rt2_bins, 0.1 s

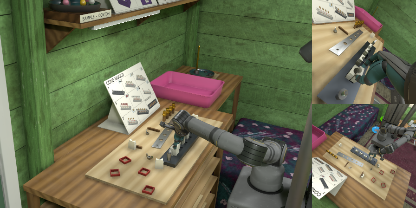R 461 35 79, 20 1 -98, 1 -100 -1, 15, tips 12 20 104, 13 57 105, 5 37 53. Base. Camera -1 1325 854, 38 -84 -39, -90 -43 5

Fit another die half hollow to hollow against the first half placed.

0 128 128 126 128 128 128 254 128 128 128 128 128 128 128 128 128 128 128 128
